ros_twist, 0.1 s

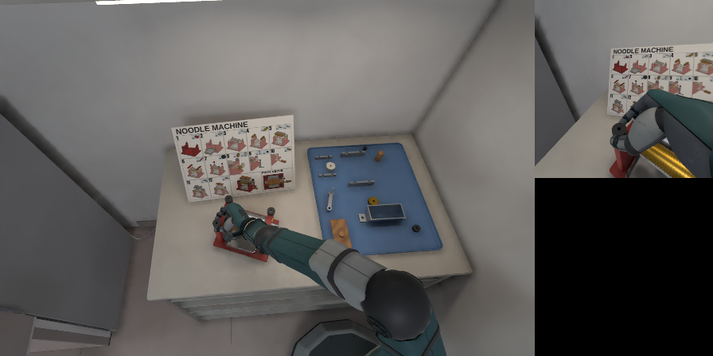R 692 149 158, 38 59 -72, 84 -54 0, 11, tips 15 28 124, 15 63 125, 7 45 62. Base. Camera 306 237 1012, 43 -31 -85, -58 -81 0

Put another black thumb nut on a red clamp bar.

twist: {linear: {x: 0.000, y: 0.000, z: 0.000}, angular: {x: 0.00, y: 0.00, z: 0.00}}
gripper: {position: 0.000}
thumb: {thumb_x: 0.000, thumb_y: 0.000, thumb_z: 0.000}
index: {index_x: 0.000, index_y: 0.000, index_z: 0.000}
middle: {middle_x: 0.000, middle_y: 0.000, middle_z: 0.000}
cmd_vel: {linear: {x: 0.000, y: 0.000}, angular: {z: 0.00}}
